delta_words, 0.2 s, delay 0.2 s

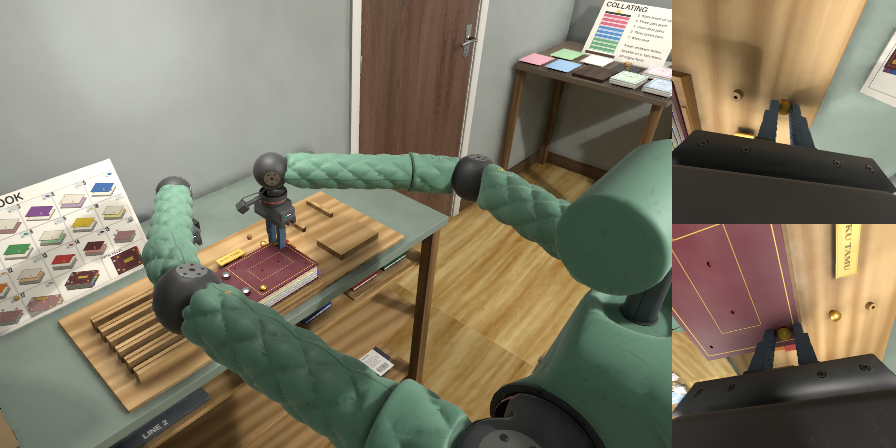R -159 840 1158, 0 100 0, -70 0 71, 27. L -397 895 1142, 0 100 0, -70 0 72, 16. Base. Camera 1733, 0 56 83, 100 1 0

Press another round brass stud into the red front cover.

R left 1 up 6 away 1 tipaway 0 open 4 L up 4 close 16 B500500500
